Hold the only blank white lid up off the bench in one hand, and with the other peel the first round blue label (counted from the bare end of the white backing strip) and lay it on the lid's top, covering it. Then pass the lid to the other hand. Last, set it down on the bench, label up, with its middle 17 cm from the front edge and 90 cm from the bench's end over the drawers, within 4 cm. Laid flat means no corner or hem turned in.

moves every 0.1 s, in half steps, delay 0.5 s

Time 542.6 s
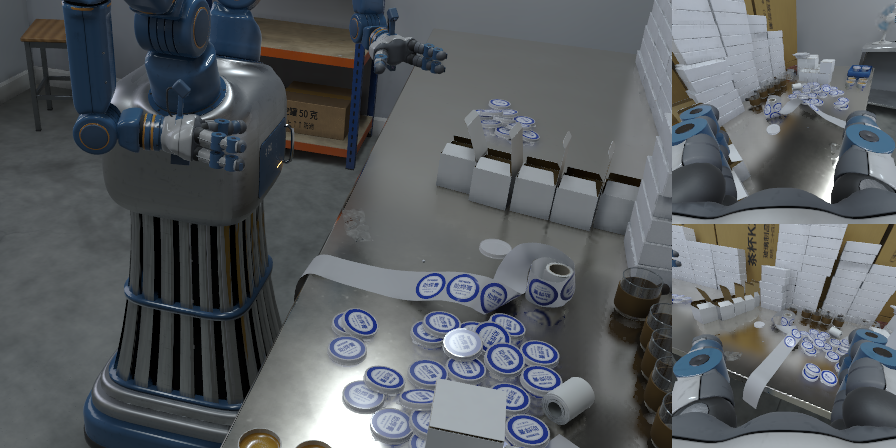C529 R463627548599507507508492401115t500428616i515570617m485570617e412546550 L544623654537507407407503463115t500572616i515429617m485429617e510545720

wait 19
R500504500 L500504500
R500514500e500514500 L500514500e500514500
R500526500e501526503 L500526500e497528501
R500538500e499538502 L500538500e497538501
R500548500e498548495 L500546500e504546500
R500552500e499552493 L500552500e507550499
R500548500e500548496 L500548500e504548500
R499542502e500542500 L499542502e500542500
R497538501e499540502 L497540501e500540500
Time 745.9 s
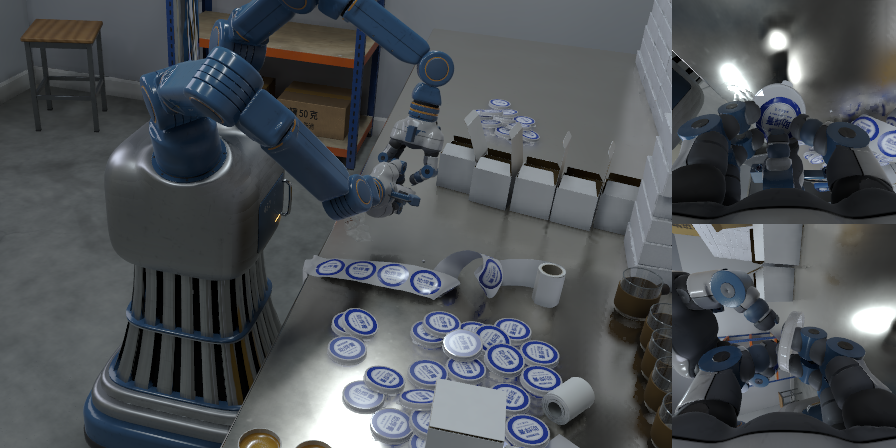C529 R540672604550528582485596476005t500486609i514512614m486514610e460602542 L545667610483595474585500447017t500513609i516474614m484472615e487582644

Lt500497501i500504501
Lt500495500i500505500
Lt500495500i500505500
Lt500494500i500506500
Lt500495500i500506500
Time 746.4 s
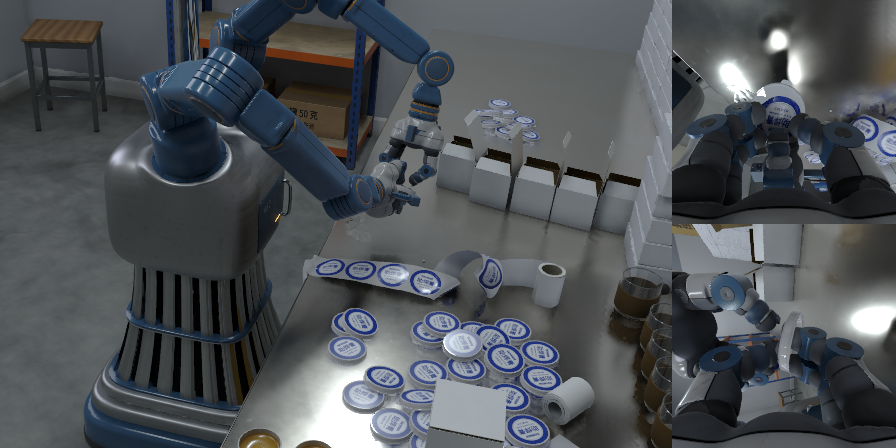C529 R540672604550528582485596476005t500486609i514512614m486514610e460602542 L545667610483595474585500447022t500517616i515475617m485469617e487582644

Li500506500
Li500506499
Li500507502
Li500507502
Li500508501
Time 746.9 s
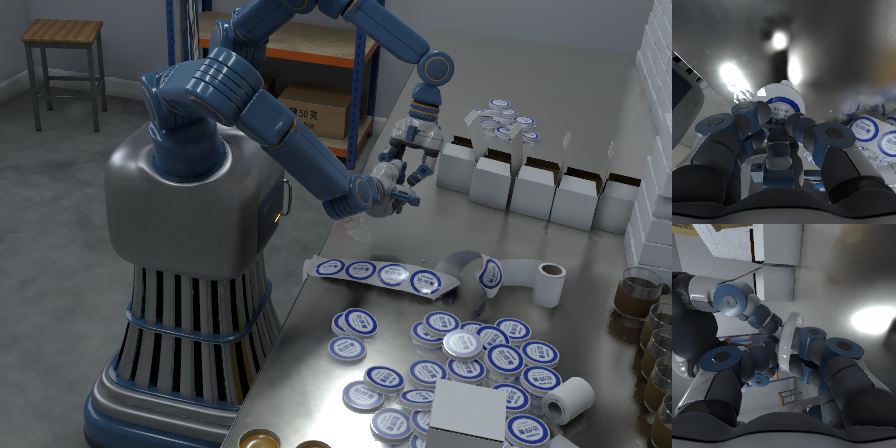C529 R540671604550528582485596476005t500486609i514512614m486514610e460602542 L545667610483595474585500447016t500512616i515480618m485468617e487582644

hold
Lt500497498i500505498m500502500
Lt500491494i500508495m500507498
Lt500499500i500502499m500503500
Lt500502501i500501500m500504500
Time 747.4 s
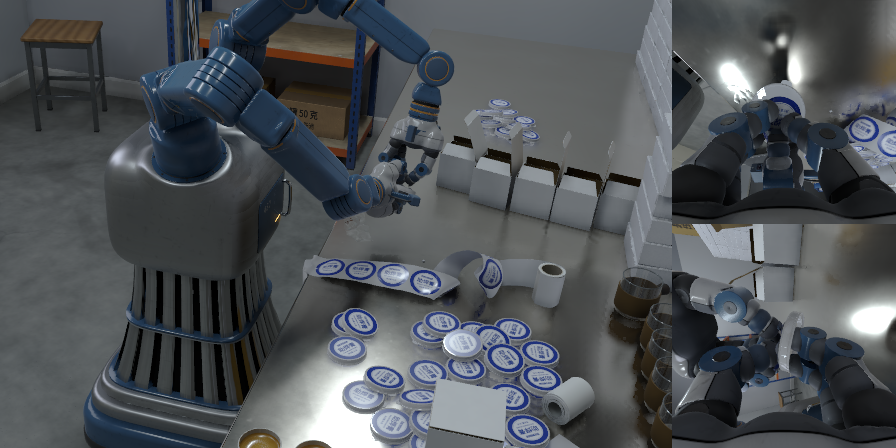C529 R540672604550528582485596476005t500486609i514512614m486514610e460602542 L545667610483595474585500447009t500509616i515487621m485468617e487582644

Lt500504502i500499501m500505501
R497498496 L503488506t500514501i499490500m500510500
R496498491 L511468517t500519501i499482499m500503500
R491496479 L513456527501502498500t500522500i499478500m500496500
R484494469 L512456529502506496500t500522500i500476500m500487500
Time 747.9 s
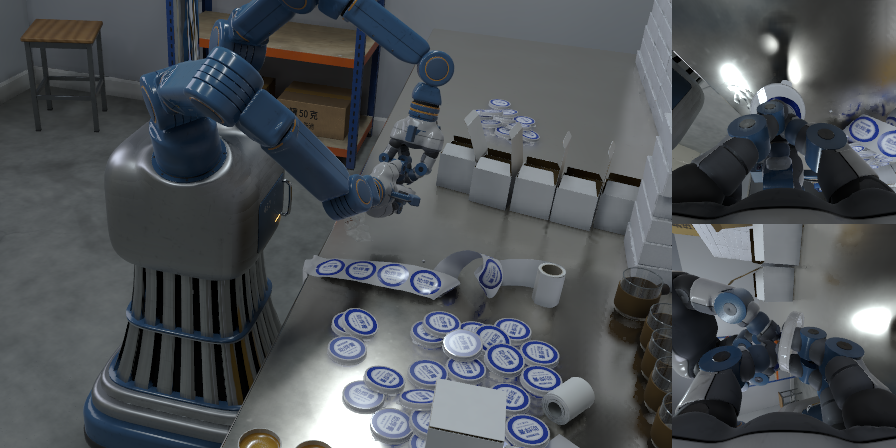C529 R540672604550528582485596476005t500486609i514512614m486514610e460602542 L545667610483595474585500447000t500505614i516495618m485471617e487582644

R483492455500502500500 L508462531504510493500t500521499i500476499m500483500
R482492439499506502500 L503468533506514489500t500521500i500475499m500480500
R485492425498512504500 L498474535507520486500t500521500i500476499m500479500e472480506
R490494416496518507500 L494478537509526482500t500518500i500479500m500481500
R495496407494522508500 L491482538513528480500
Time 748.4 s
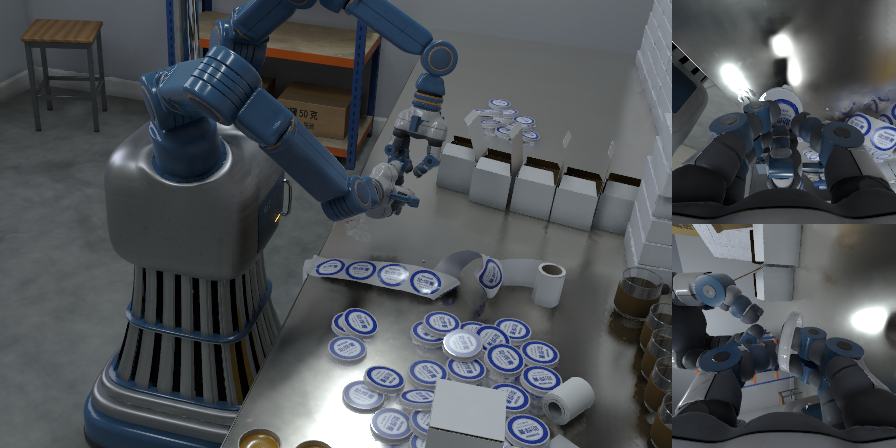C529 R539671601550528582485596476005t500486609i514512614m486514610e459601542 L547662613484595474585500447019t500522616i515484618m485476617e487580646

R498498400493526510500 L491482538513528480500t500507499
R497498397493530510500 L491482538513528480500i500496499
R498498395493530510500 L491482538511528479500
R499498398493530510500 L491482538510526481500
R500498396493530510500 L491482538512526481500
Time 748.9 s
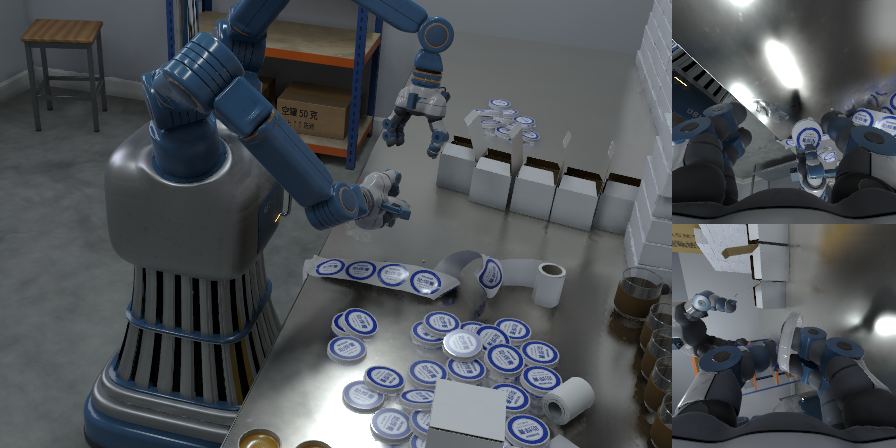C529 R535669584556531577480595476005t500486609i514512614m486514610e451596542 L547654622491598482575494434075t500550617i515453618m485452618e482574650

R498498395493530510500 L491482538513528480500
R500496396493528510500 L491482538511528479500
R500498396492528511500e494500499 L491482538510528481500
R501498399492528511500 L493482539512528481500
R500504405494526508500 L491482538513526480500
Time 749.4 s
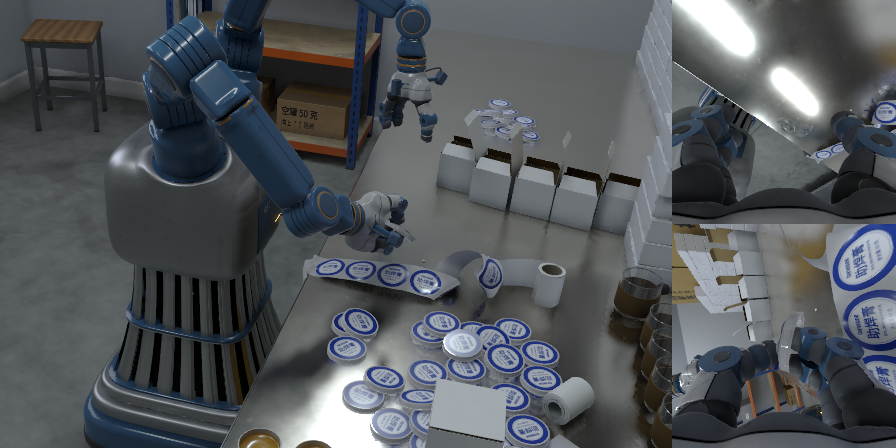C529 R535669556571542557465591477005t500486609i514512614m486514610e445591543 L545649633507599493553490416090t500557616i515445617m485445618e471566654

R501508417495522506500 L491482538511526479500
R500520430495518506500t500505497 L493482539511528479500
R503528447496510503500 L493482539513528480500
R503534461497504501500 L492488528510520485500
R502536470 L496494512
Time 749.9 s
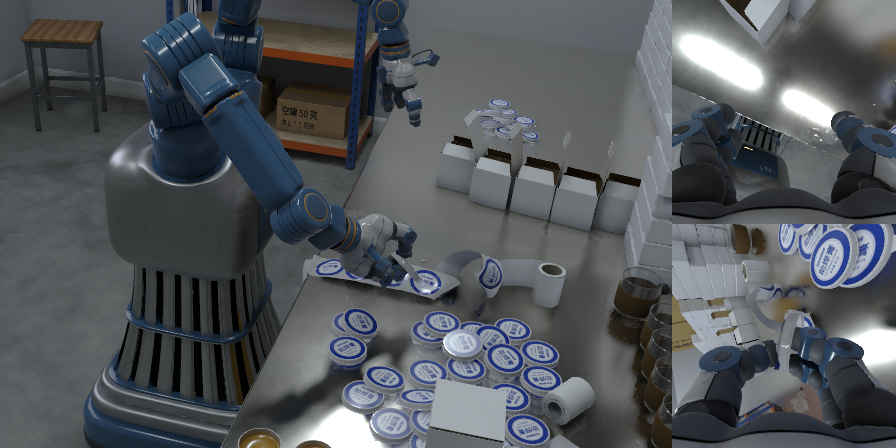C529 R535668527578553533450585482005t500486609i514512614m486514610e444590543 L543644643524597499527492404090t500557616i515445617m485444618e461560661

R504534479500502500500t500504497
R503528486
R500522491
R499518497
R500514500
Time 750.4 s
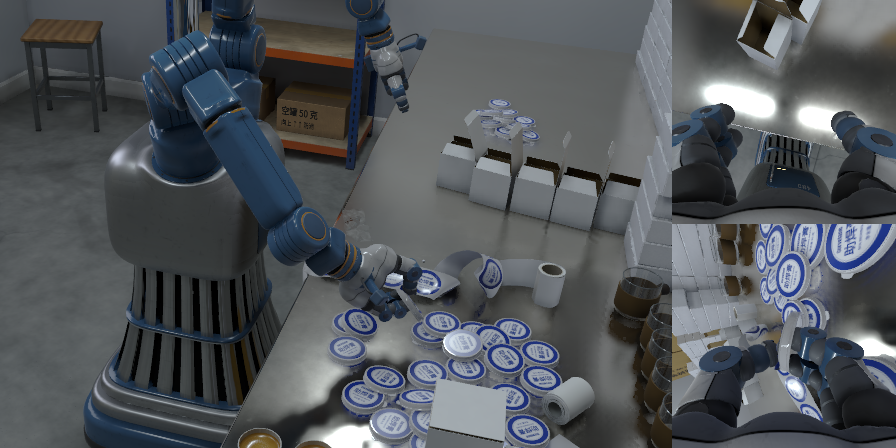C529 R536675509579557521445582486005t500486609i514512614m486515610e448599540 L540640653542591501502500400090t500557616i515445617m485444618e451555669

R500514500
R500512500
hold
hold
Rt500504498
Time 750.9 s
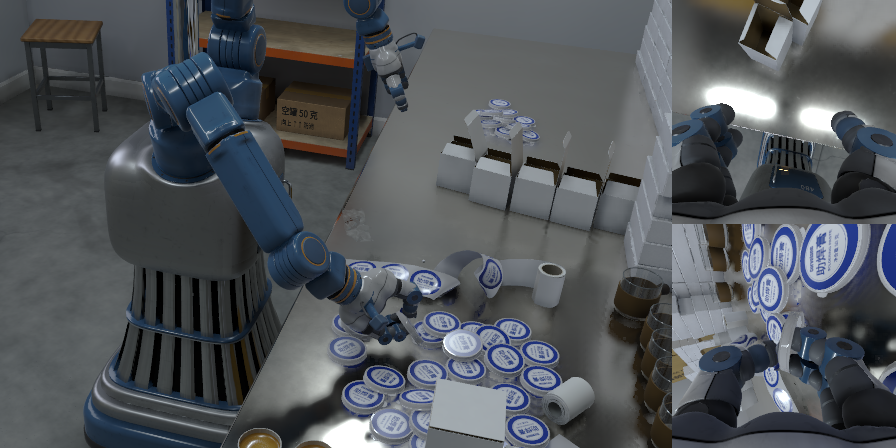C529 R536682506579557520444582486005t500486609i514512614m486514610e449604538 L541640653542591501502500400090t500557616i515445617m485444618e451555669

hold
hold
hold
hold
hold
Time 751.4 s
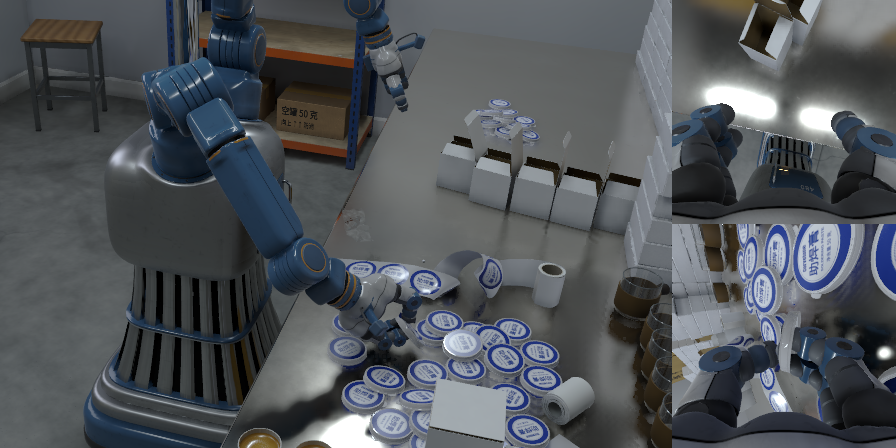C529 R536684506580557520445582486004t500486608i514511613m486515610e449605537 L541640653542591501502500400090t500557616i515445617m485444618e451555669

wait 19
R498500499499500506500
R495500497497500514500t500499500i501500499m499501500
R496498498496500516500t500486504i501514502m499513503 L500500500
R496498498496500516500t500475505i501524502m499522504
R498498499496500516500t500473504i501526501m499525503
R498498499496500516500i500522500
R500500500496500516500
R500500500495500518500
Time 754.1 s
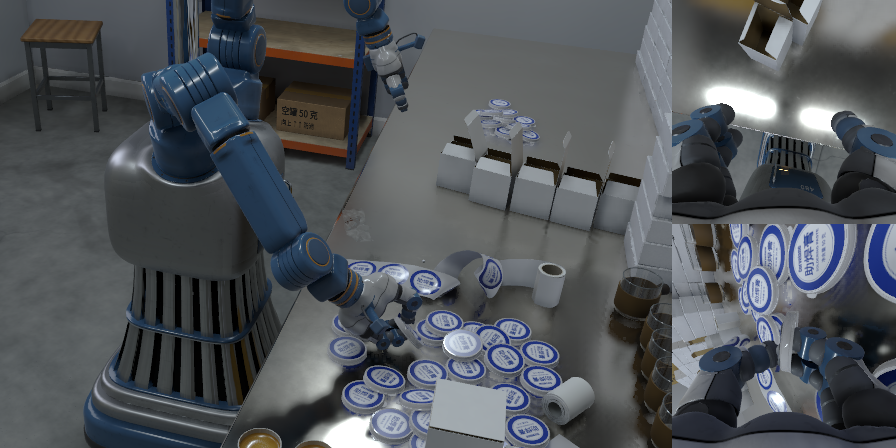C529 R536684506575564519438577485008t500484609i514513613m486517611e452602539 L541640653542591501502500400090t500557616i515445617m485444618e451555669

R502500501495500518500
R502500501496500516500
R500502500496500516500
R500502500496500516500
R500500500496500516500
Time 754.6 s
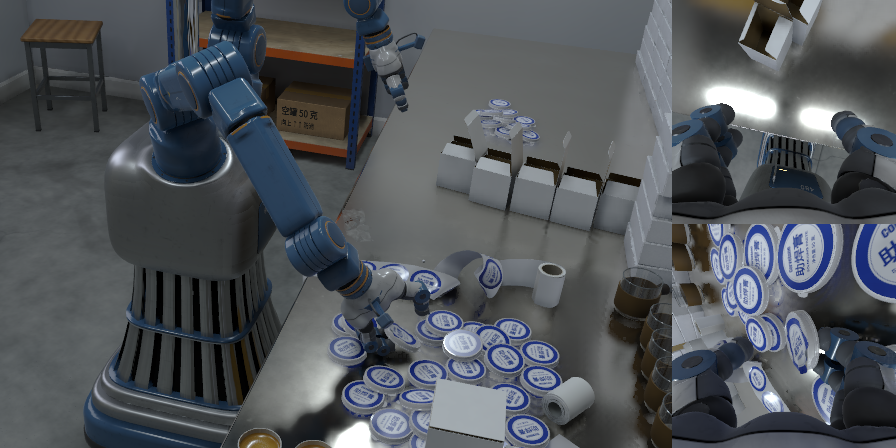C529 R535684505565574517428567482058t500459613i515538615m485540614e456599542 L541640653542591501502500400090t500557616i515445617m485444618e451555669

R500500500496500516500
R500502500496500516500
R500502500496500516500
R500500500496500516500
R500500500495500518500
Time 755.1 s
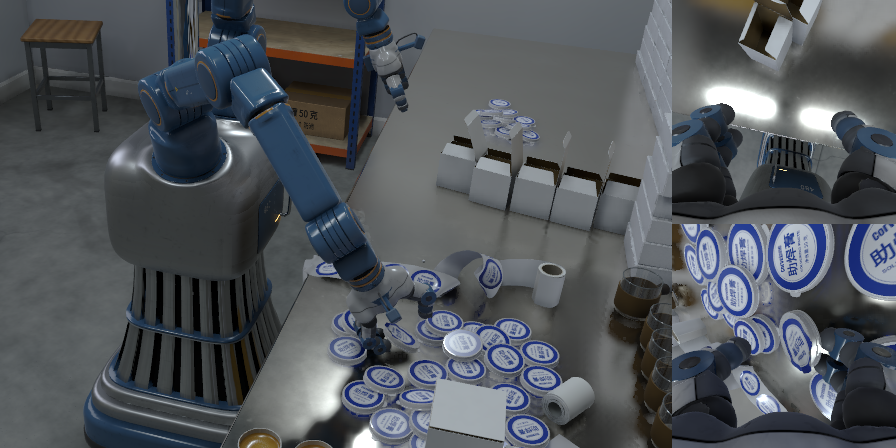C529 R536684506553584514419555480061t500458613i515541615m485542614e463597546 L541640653542591501502500400090t500557616i515445617m485444618e451555669

R500502500495500518500
R499504502496500516500
R498502499495500513500
R496502498496500512500
R494502499498500508500
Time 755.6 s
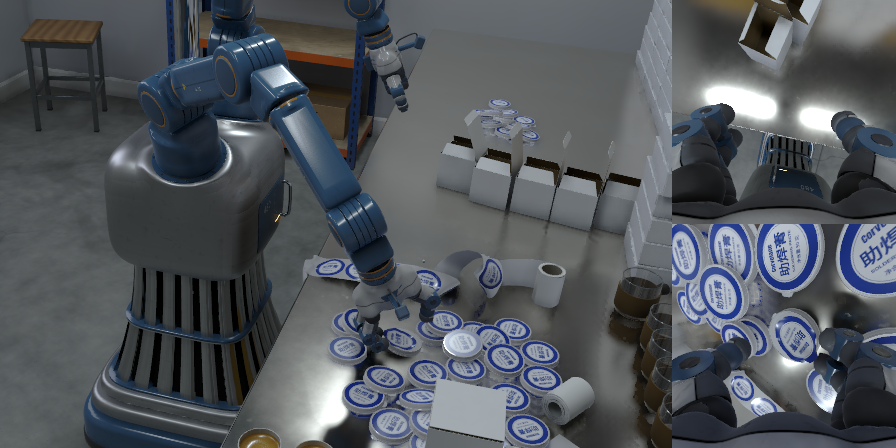C529 R536685505540591510411541478061t500457613i515541614m485542614e470597550 L541640653542591501502500400090t500557616i515445617m485444618e451555669

R494502499499500506500
R492500498
R489500499
R488500498
R490500497
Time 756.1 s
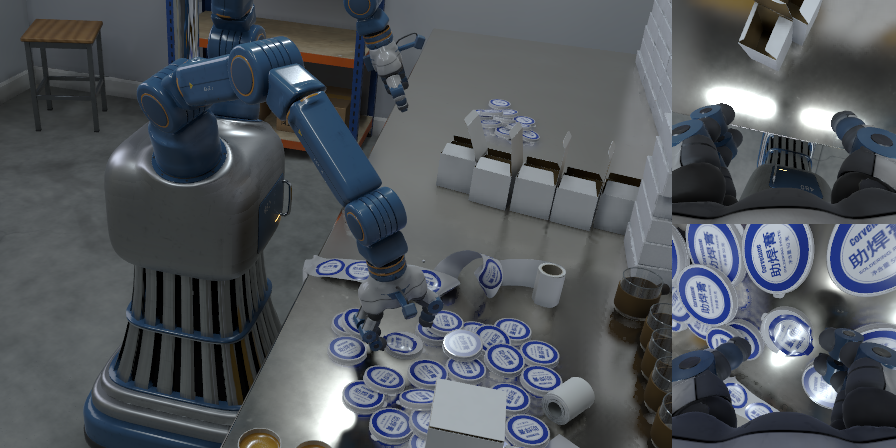C529 R535686505527596507407528477061t500457613i515541614m485542614e475598554 L541640653542591501502500400090t500557616i515445617m485444618e451555669

R490500497
R489500499
hold
hold
hold
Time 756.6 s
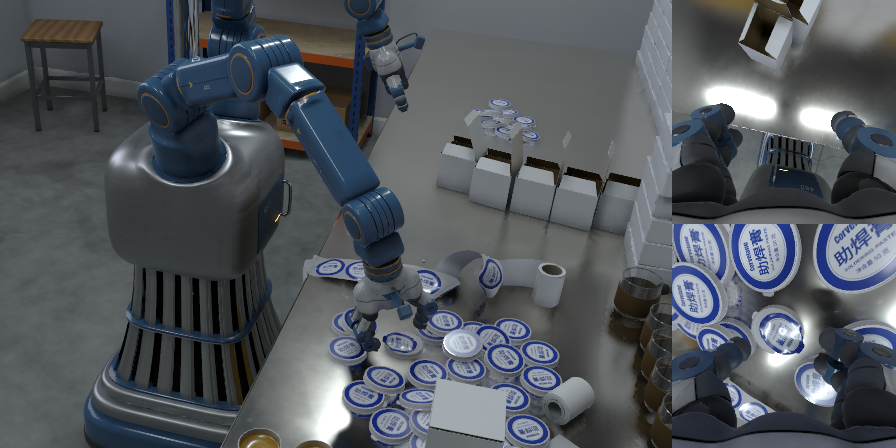C529 R533686505525596506406526477061t500457613i515541614m485542614e475598554 L541640653542591501502500400090t500557616i515445617m485444618e451555669

R504480497497496501500t500504497i500496497m500495497
R507464495496492503500
R510466494491486504500t500504497i500496497m500495497
R511478492488482505500t500501500i501500500m500499500
R515490490486476506500t500503499i500498499m500498499
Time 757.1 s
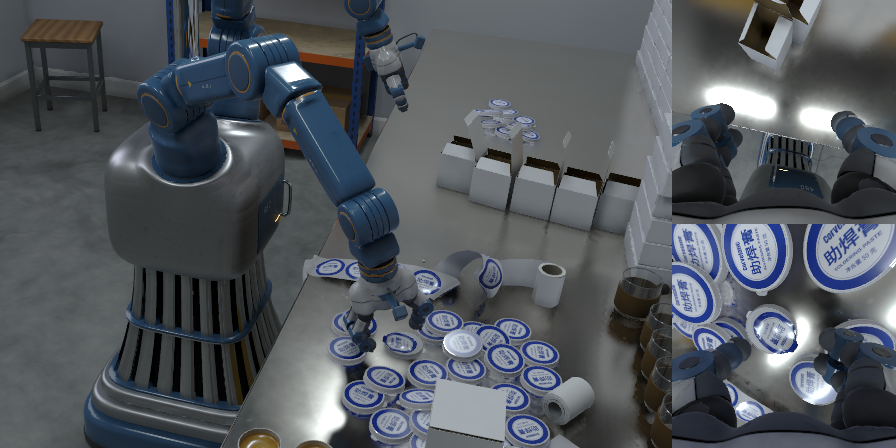C529 R531686504525596507406526477061t500457613i515541614m485542614e474597554 L541640653542591501502500400090t500557616i515445617m485444618e451555669

R515498490482472509500t500500499i500501500m500499500
R515502490481472510500t500502499i500498499m500498499
R515502490482472509500t500503499i500497499m500497499
R513502489480470508500t500500499i500500499m500500499
R515504490480470508500t500502499i500499499m500499499
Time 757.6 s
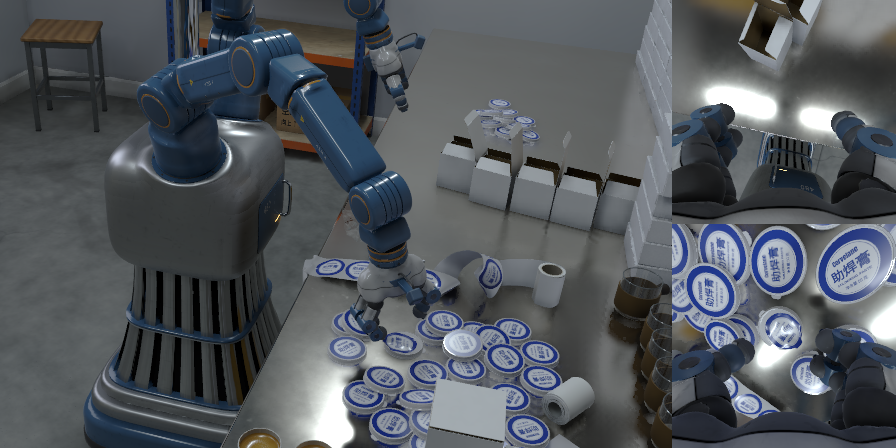C529 R534679503522598502409521464053t500461610i515537612m485537611e475596555 L541640653542591501502500400090t500557616i515445617m485444618e451555669

R515504490480472508500t500499499m500500499
R514502487482472509500t500499500
R513502489482470509500t500499500
R515502490480470508500
R515502490480472508500
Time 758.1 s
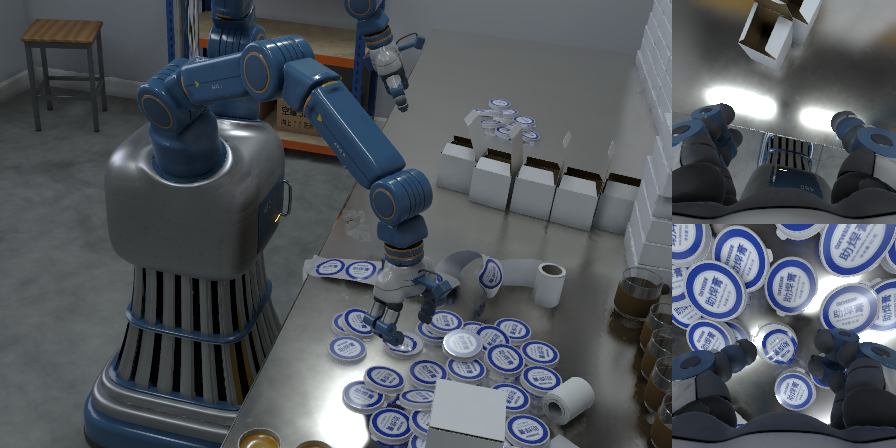C529 R538680500514598488424504435049t500464609i515536611m485535610e481599558 L541640653542591501502500400090t500557616i515445617m485444618e451555669

R515502490481472510500
R512504490482472509500
R510508489483476507500
R508512493487482504500
R506516497491486504500
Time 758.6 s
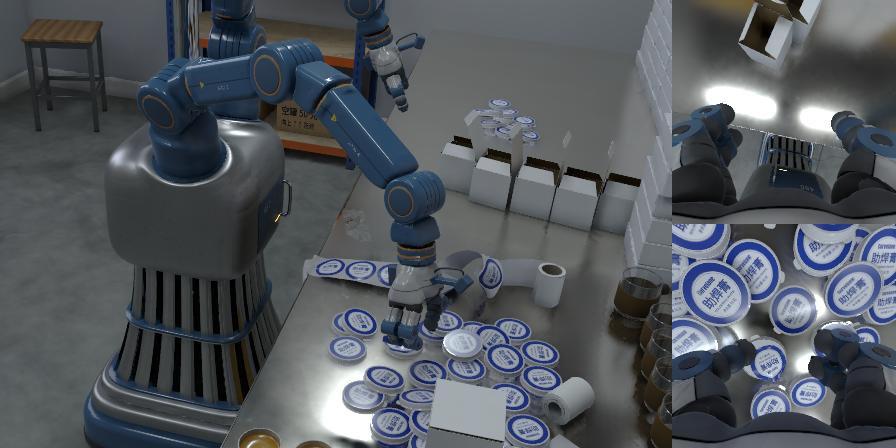C529 R542681497512596476442487419050t500463608i515535610m485535610e484600560 L541640653542591501502500400090t500557616i515445617m485444618e451555669

R504520497
R501524498
R498522499500498500500
R497514501
R496508503
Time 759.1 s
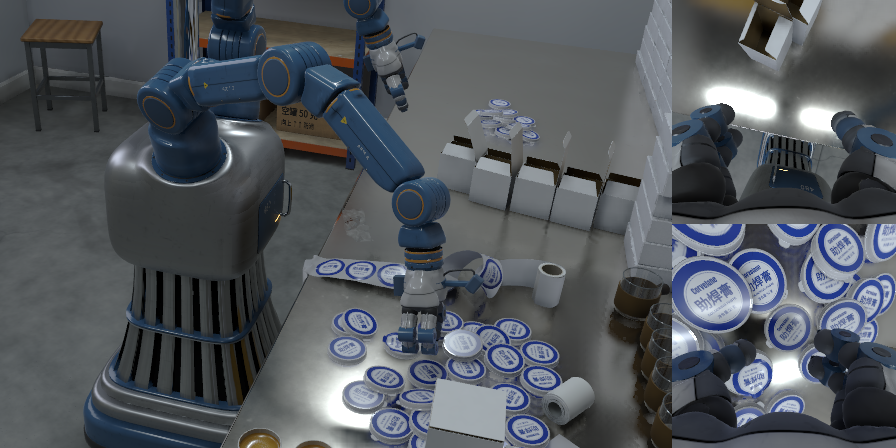C529 R545683494513593464462471412050t500463608i515535610m485535610e487602563 L541640653542591501502500400090t500557616i515445617m485444618e451555669

R496504503
R492500503
R488498505
R488498505
R489498503
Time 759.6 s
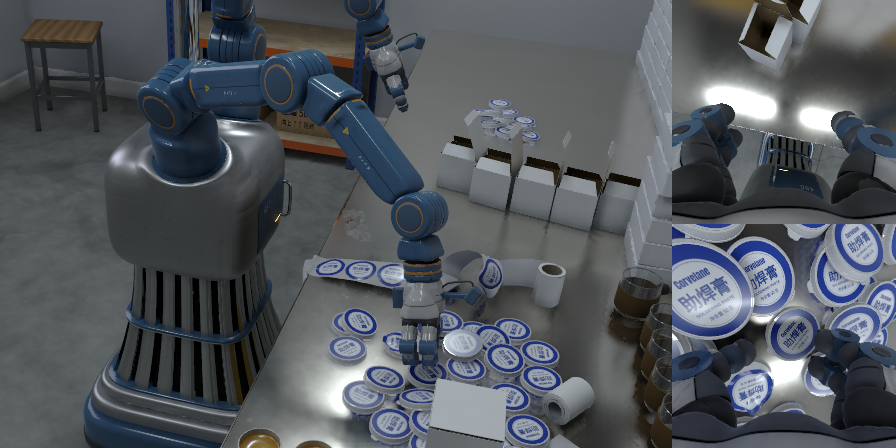C529 R545689494513592464465470411050t500463608i515535610m485535610e488605562 L541640653542591501502500400090t500557616i515445617m485444618e451555669

R487500502
R487500504
R488498505
R489498503
R492500503
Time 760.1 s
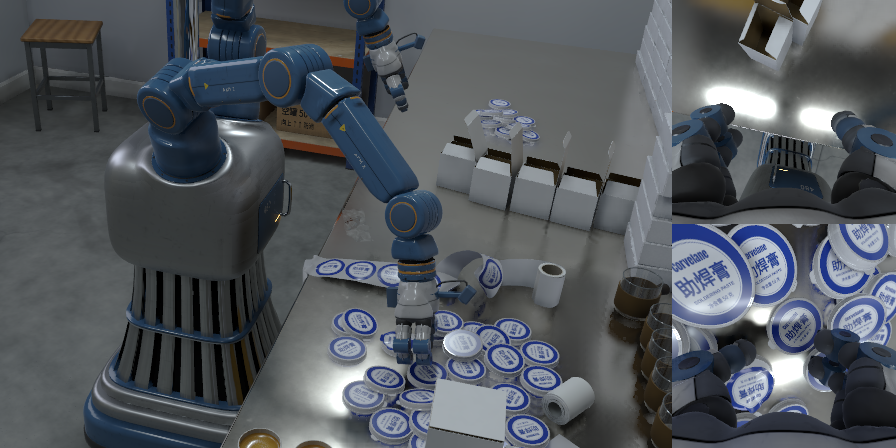C529 R543689495513592463465470411050t500463608i515535610m485535610e487602563 L541640653542591501502500400090t500557616i515445617m485444618e451555669

hold
hold
hold
hold
R504482502t500496503i500504502m500505503
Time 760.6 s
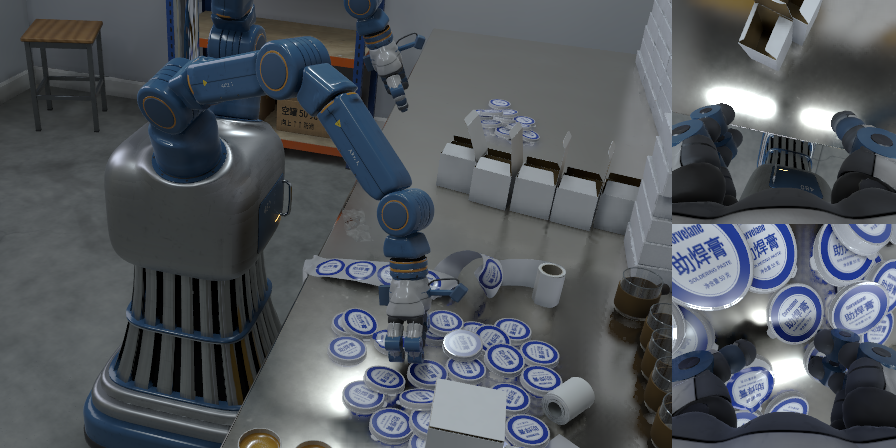C529 R540689496513592464465470411050t500463608i515535610m485535610e486599563 L541640653542591501502500400090t500557616i515445617m485444618e451555669

R505462503t500490507i500510506m500508506
R503446506t500486507i500515507m500513507
R501440512499502497500t500483505i500514504m500515505
R495436527501502494500i500513502m500514503
R491434543503502490500
R486436558506504485500
R484442570507506481500
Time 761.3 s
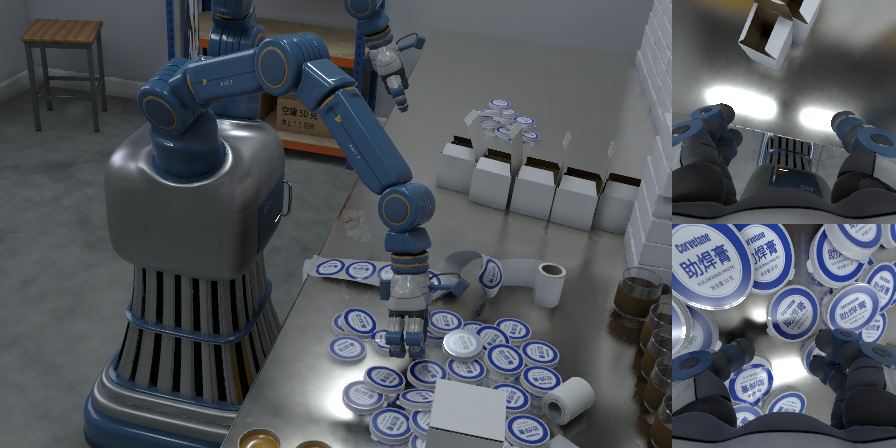C529 R540685496513592464465470411056t500460611i515538612m485538612e485597564 L541640653542591501502500400090t500557616i515445617m485444618e451555669

R482446581508508477500
R481448587509508475500
R480450589509508475500
R479450588509508475500
R479448588509508475500
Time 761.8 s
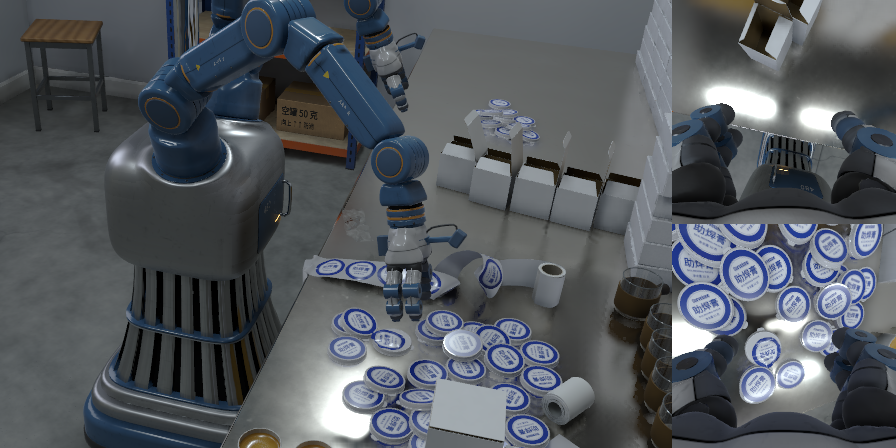C529 R539668505519592465461474412088t500444616i515555617m485555618e478582570 L541640653542591501502500400090t500557616i515445617m485444618e451555669

R481452583509506478500e423460525
R489472551505504487500e451480511
R496492516502502496500e483494502
R502500501e498500499
Re501500498
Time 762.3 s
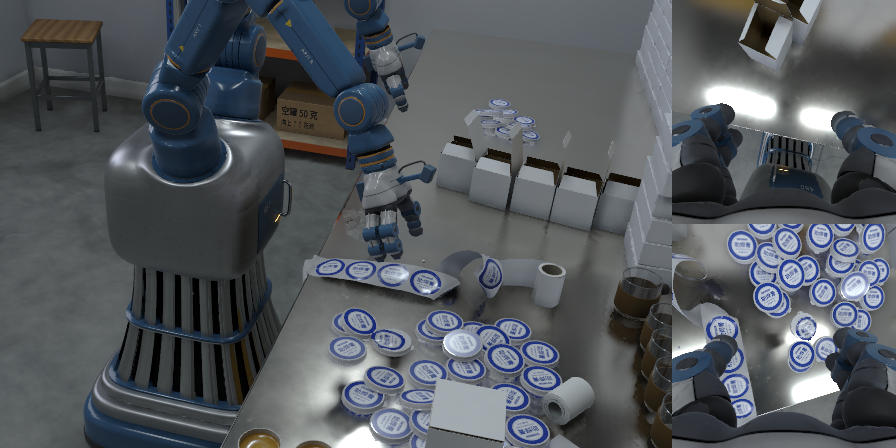C529 R533654529538587469451491414090t500443616i515555617m485555618e460563581 L541640653542591501502500400090t500557616i515445617m485444618e451555669

hold
hold
hold
hold
hold
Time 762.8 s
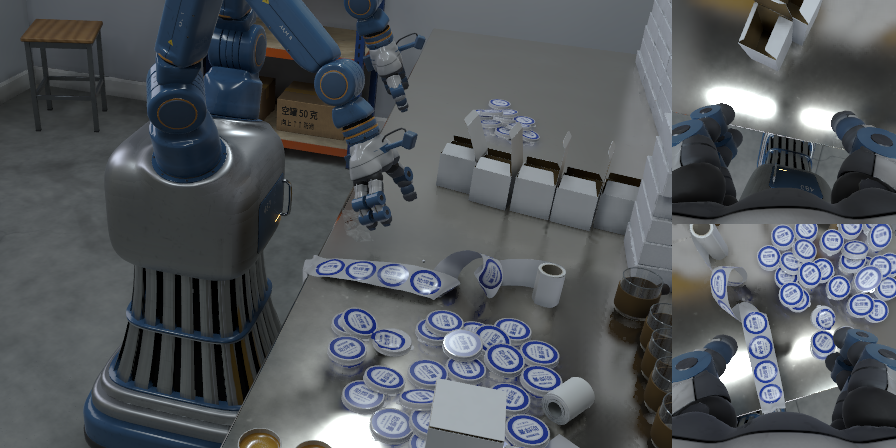C529 R531648540546584472447500415090t500443616i515555617m485555618e449558585 L541640653542591501502500400090t500557616i515445617m485444618e451555669

hold
hold
hold
hold
hold
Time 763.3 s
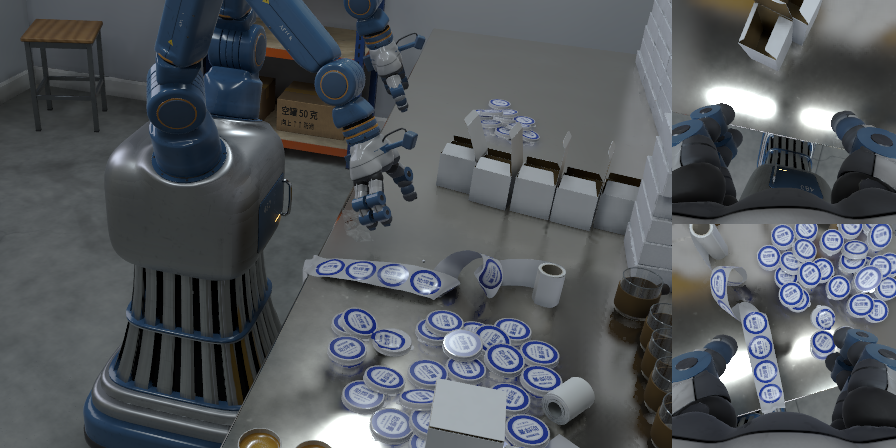C529 R531647540546584472447500415090t500443616i515555617m485555618e449558585 L541640653542591501502500400090t500557616i515445617m485444618e451555669

hold
hold
hold
hold
hold
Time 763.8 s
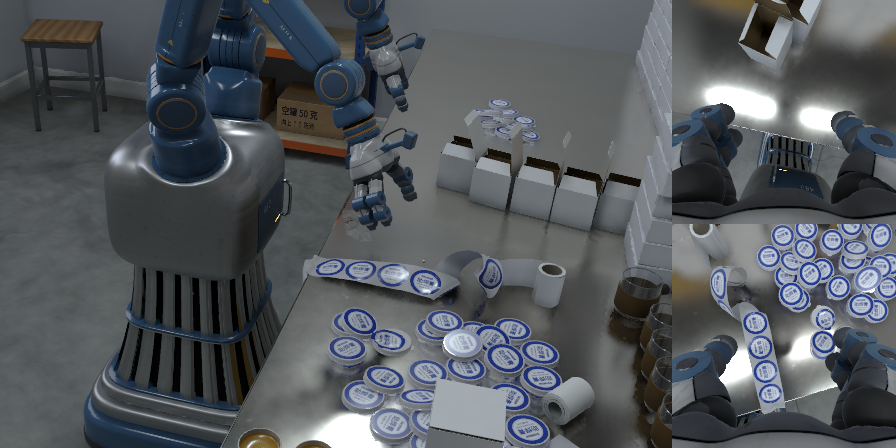C529 R531647540546584472447500415090t500443616i515555617m485555618e449558585 L541640653542591501502500400090t500557616i515445617m485444618e451555669

done
